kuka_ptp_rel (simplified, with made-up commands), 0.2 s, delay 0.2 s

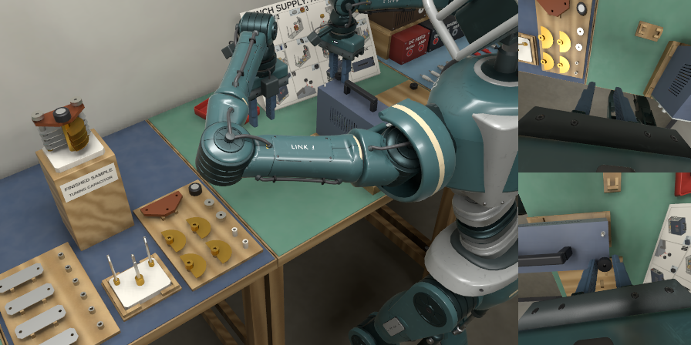R joints 97 15 -89 82 -84 94 147, 488 -23 193, 0 0 -100, 99 17 0, 27. L joints 121 68 -100 116 109 -102 50, 373 298 271, 0 0 -100, 0 -100 0, 34. Torso joints 441. Base. Camera -459 839 1001, 63 -40 -67, -57 -82 -4

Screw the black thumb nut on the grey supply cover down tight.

R: PTP_REL {A1 -0.03, A2 -0.02, A3 0.04, A4 -0.02, A5 -0.03, A6 0.04, A7 -0.97}
R: GRIP(36.0)
